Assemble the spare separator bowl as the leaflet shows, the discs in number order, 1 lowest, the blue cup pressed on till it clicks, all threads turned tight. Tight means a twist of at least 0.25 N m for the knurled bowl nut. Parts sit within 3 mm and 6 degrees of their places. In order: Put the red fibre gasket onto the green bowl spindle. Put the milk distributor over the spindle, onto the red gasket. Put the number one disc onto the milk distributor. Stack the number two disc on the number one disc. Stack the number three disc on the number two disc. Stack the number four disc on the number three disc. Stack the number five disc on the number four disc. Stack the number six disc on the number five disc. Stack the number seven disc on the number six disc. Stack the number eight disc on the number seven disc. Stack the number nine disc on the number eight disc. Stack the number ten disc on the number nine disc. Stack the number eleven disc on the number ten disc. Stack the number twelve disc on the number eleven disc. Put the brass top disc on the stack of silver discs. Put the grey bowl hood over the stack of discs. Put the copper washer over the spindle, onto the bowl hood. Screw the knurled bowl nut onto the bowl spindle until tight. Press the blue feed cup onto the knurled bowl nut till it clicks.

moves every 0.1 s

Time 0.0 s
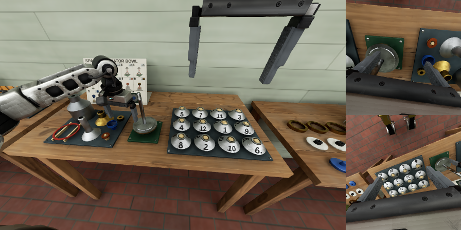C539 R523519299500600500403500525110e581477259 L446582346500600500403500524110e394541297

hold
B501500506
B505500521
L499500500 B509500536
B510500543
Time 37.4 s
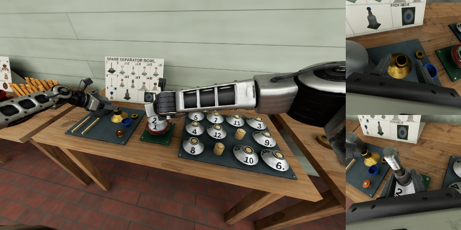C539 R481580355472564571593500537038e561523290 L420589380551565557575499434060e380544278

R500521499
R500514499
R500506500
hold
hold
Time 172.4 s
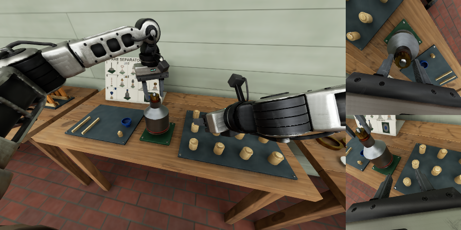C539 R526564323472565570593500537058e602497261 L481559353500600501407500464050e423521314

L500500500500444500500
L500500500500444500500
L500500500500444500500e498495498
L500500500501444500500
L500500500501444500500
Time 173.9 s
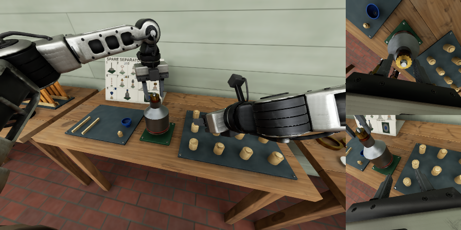C539 R526564323472565570593500537058e602497261 L481560353500600501590500544050e422517313

L500500500500444500500
L500500500500444500500
L500500500500446500500
L500500500500453500500
L500500500500464500500
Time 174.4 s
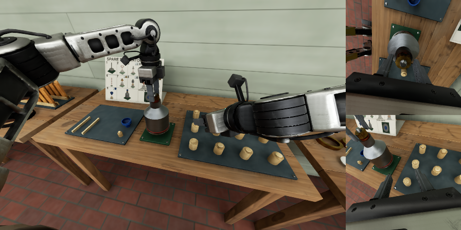C539 R526564323472565570593500537058e602497261 L481560353500600500523500597050e422516313

L500500500500480500500
L500500500500493500500
hold
hold
L500500500500500500460
L500500500500500500460
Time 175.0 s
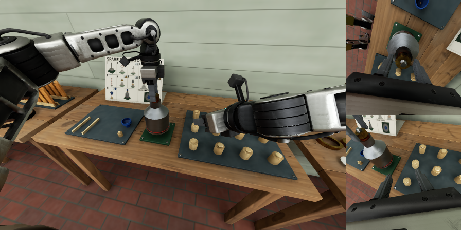C539 R526564323472565570593500537058e602497261 L481560353500600500505500600038e422516313

L500500500500500500462
hold
L500500500500508500500
L500500500500521500500
L500500500500535500500
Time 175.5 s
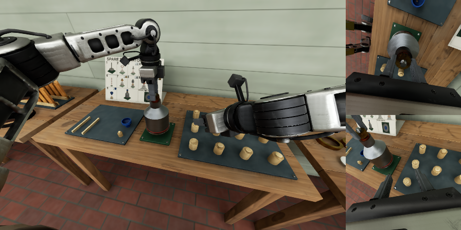C539 R526564323472565570593500537058e602497261 L481560353500600500519500598035e422516313

L500500499500547500500
L500500499500553500500e500500500
L500500499500556500500
L500500499500556500500
L499500499500556500500
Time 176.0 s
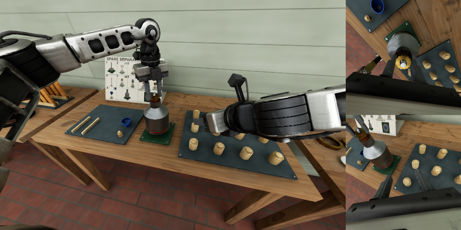C539 R526564323472565570593500537058e602497261 L481559353500600501591500541035e422517313

L499500499500556501500
L499500498500557501500
L499500498500557501500
L498500498500556501500
L498500499500556501500
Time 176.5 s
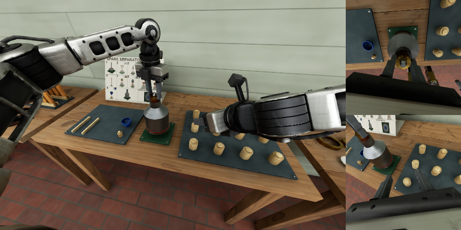C539 R526564323472565570593500537058e602497261 L481560353500600501582500442035e422519314

L498500499500556501500e500499500
L498500499500556501500
L498500499500556501500
L497500499500556501500
L497500499500556501500
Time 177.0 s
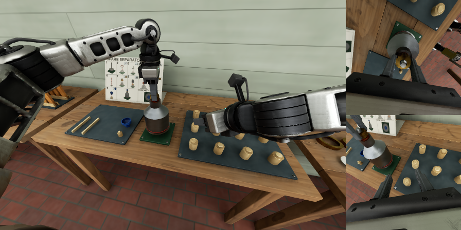C539 R526564323472565570593500537058e602497261 L482560353501600500491500400035e422520314

L497500500500556501500
L497500500500556501500
L498500500500556501500
L498500500500556501500
L498500501500556501500
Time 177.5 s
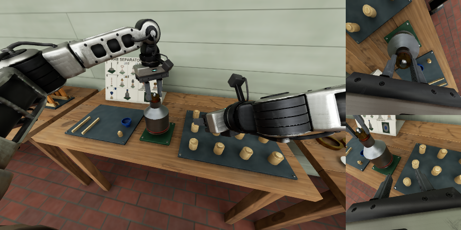C539 R526564323472565570593500537058e602497261 L481560353500600500410500457035e423521314

L498500501500556501500
L498500501500556501500e499498499
L498500501500556501500
L499500501500551500500
L499500501500542500500
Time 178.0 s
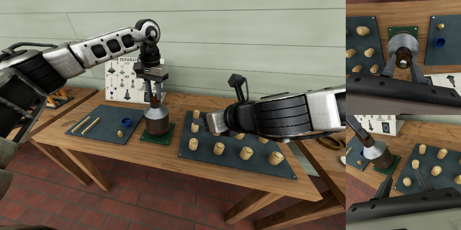C539 R526564323472565570593500537058e602497261 L481560353500600500416500554035e423522314

L499500501501529500500
hold
L499499501501503500500
hold
hold
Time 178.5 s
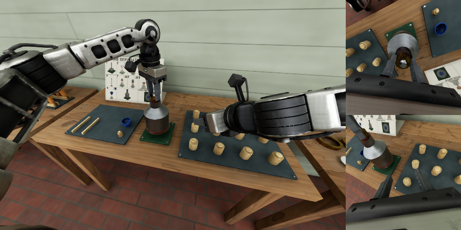C539 R526564323472565570593500537058e602497261 L481560353500600500433500574035e422522314

L500499501501500500515
hold
L500500500
hold
L500500500500492500500
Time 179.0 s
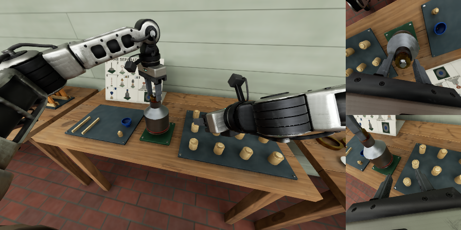C539 R526564323472565570593500537058e602497261 L481560353500600501433500574050e422522314

L500500500500479500500
L500500500500465500500
L500500500500453500500
L500500500500446500500
L500500500500444500500
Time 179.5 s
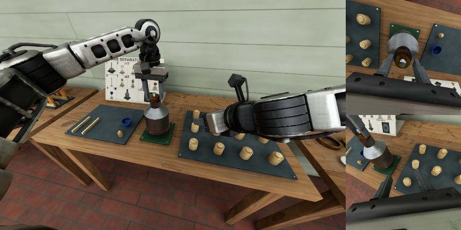C539 R526564323472565570593500537058e602497261 L481560353500600500401500515050e423522314

L500500500500444500500e499496499
L500500500500444500500
L500500500501444500500
L500500500501444500500
L500500500500444500500
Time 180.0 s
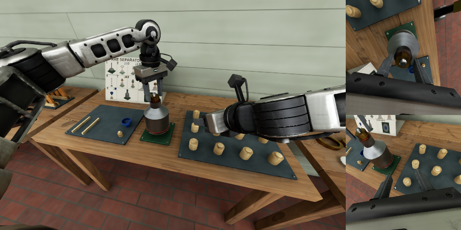C539 R526564323472565570593500537058e602498261 L481560353499600501437500422050e423521314

L500500500500444499500
L500500499500444500500
L500500499500444500500e498495498
L500500500501444500500
L500500501501444500500
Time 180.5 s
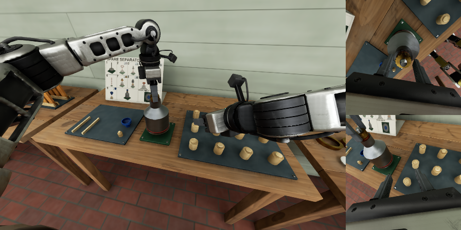C539 R526564323472565570593500537058e602497261 L481560353500600501535501407050e422519314

L500500500500444500500
L500500500500444500500
L500500500500444500500
L500500500501444500500
L500500500501443500500
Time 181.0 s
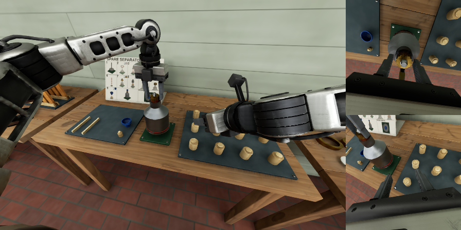C539 R526564323472565570593500537058e602497261 L481560353500600500599500483050e422518314

L500500500500443500500
L500500500500444500500e500495499
L500500500501444500500
L500499500501444500500
L500500500500444500500
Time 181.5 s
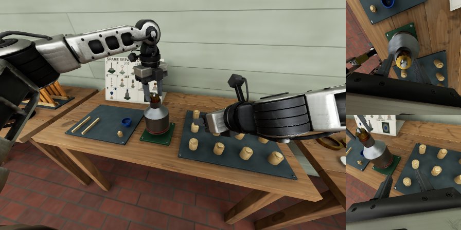C539 R526564323472565570593500537058e602497261 L481560353499600501564500577050e422517313

L500500500500449499500
L500500500500458500500
L500500500500472500500
L501500500500487500500
L500500500
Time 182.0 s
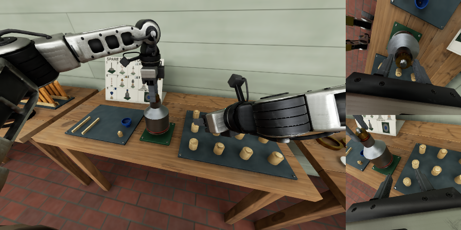C539 R526564323472565570593500537058e602497261 L481560353500600500505500600050e422516313

hold
hold
L500500500500500500460
L500500500500500500460
L500500500500500500460
L500500500500500500490
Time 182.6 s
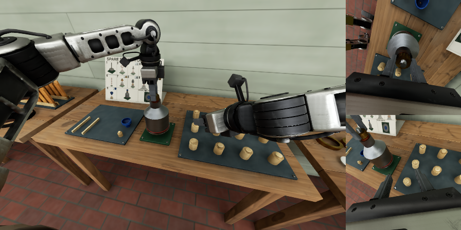C539 R526564323472565570593500537058e602497261 L481560353500600500504500600035e422516313

L500500500500508500490
L500500500500521500490
L500500500500534500500
L500500499500545500500
L500500499500551500500e500500500
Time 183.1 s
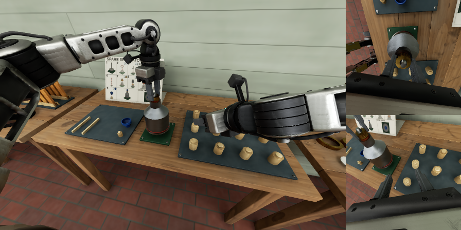C539 R526564323472565570593500537058e602497261 L481560353500600501557499582035e422517313

L500500499499553500500
L500500499499554500500
L499500499499554501500
L499500499499553501500
L499500499499553501500
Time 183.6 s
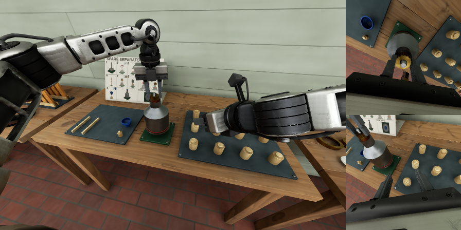C539 R526564323472565570593500537058e602497261 L481560353500600501600500498035e422518313

L499500498500553501500
L499500498500553501500
L498500499500553501500
L498500499500553501500
L498500499500553501500e500498500
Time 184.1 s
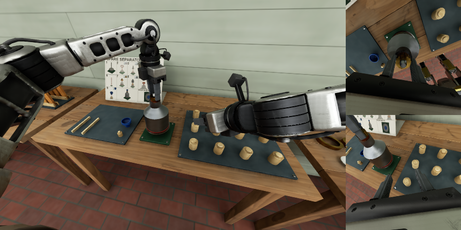C539 R526564323472565570593500537058e602497261 L481560353501600500554500416035e422520314

L498500499500553501500
L498500499500553501500
L497500499500553501500
L497500500500553501500
L497500500500553501500
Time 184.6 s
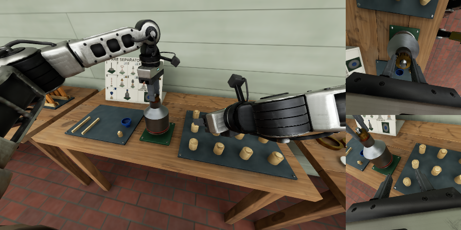C539 R526564323472565570593500537058e602497261 L481560353501600500468500405035e422520314

L497500500501553501500
L498500500501553501500
L498500500501553501500
L498500501501553501500
L498500501501553501500
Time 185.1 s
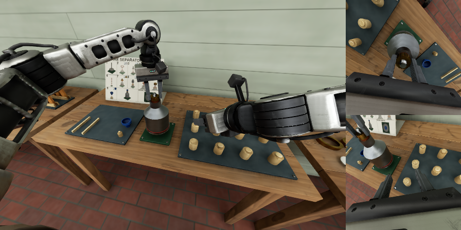C539 R526564323472565570593500537058e602497261 L481560353500600500401500484035e423522314

L498500501501553500500
L498500501501548500500
L499500501501537500500
L499500501501526500500e500497500
L499500501500520500500
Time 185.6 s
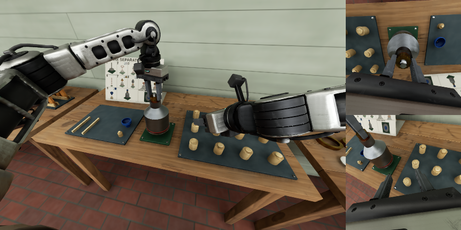C539 R526564323472565570593500537058e602497261 L481560353500600500413500549035e423522314

L499500501500516500500
L499500500500513500500
L499500500500509501500
hold
hold
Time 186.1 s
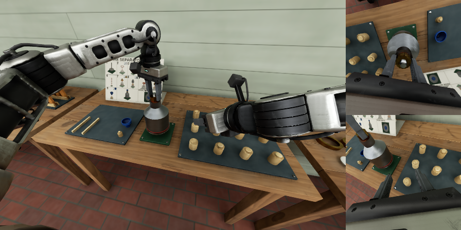C539 R526564323472565570593500537058e602497261 L481560353500600500420500560036e423522314

L499500500501503500532
hold
hold
hold
L500498500
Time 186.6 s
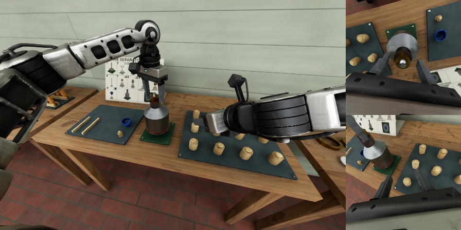C539 R526564323472565570593500537058e602497261 L481560353500600501421500562068e422522314

L500487500
L499476500500499500500
L492475497500495500500e495482495
L482481494500490500500e485483491
L473493492500485500500e476493489
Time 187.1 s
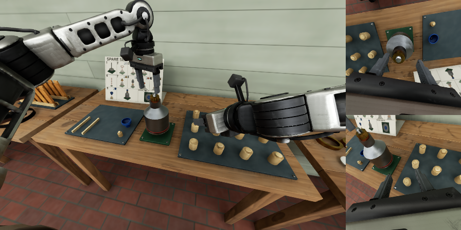C539 R526564323472565570593500537058e602497261 L476550352500600501415499553068e420515312

L469505490499482500500
L468511491499481500500
L469513493500480500500
L471516496500480500500
L474519500500481500500
